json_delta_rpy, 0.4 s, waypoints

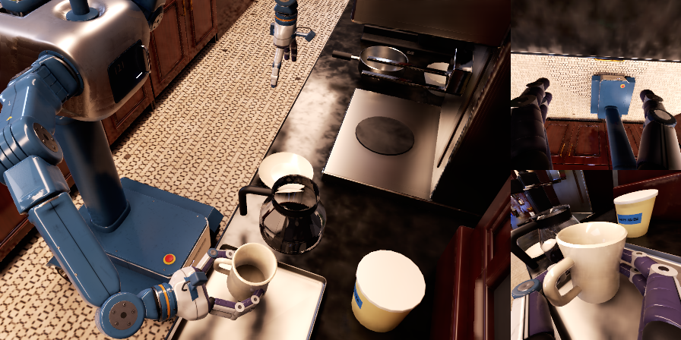R 694 -419 85, 63 73 -27, 71 -68 -18, 67, tips 0 -44 145, 12 40 147, -12 40 147. L 547 224 126, 0 0 -100, 0 -100 0, 126, tips 0 75 145, 12 -74 147, -12 -74 147. Camera 850 -777 785, -25 65 -72, 93 37 1

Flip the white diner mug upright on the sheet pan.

{"right": {"position": {"x": -2.2, "y": 5.0, "z": -7.7}, "rotation": {"roll": -0.9, "pitch": -11.0, "yaw": 4.8}, "grip": 0.41, "thumb": {"thumb_x": 0.0, "thumb_y": 31.9, "thumb_z": -6.8}, "index": {"index_x": 0.0, "index_y": -26.7, "index_z": -5.2}, "middle": {"middle_x": 0.0, "middle_y": -26.5, "middle_z": -5.1}}, "left": {"position": {"x": -0.5, "y": 0.3, "z": 0.2}, "rotation": {"roll": 0.0, "pitch": -0.1, "yaw": 0.0}}}
